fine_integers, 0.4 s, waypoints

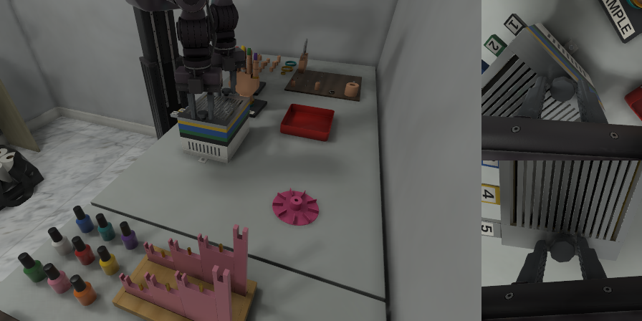R 493 -127 142, 0 0 -100, 66 75 0, 36. L 402 7 143, 0 0 -100, 24 97 0, 36. Base. Camera 1091 -424 495, -64 46 -61, 58 82 0
49250,-12677,14239,-11137,-29360,3,3616,40223,734,14300,3800,31183,66,3603,0,0,0

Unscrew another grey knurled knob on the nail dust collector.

49229,-12692,14235,-22743,-21600,-1,3616,40259,652,14304,16960,26494,28,3602,-2,-14,3
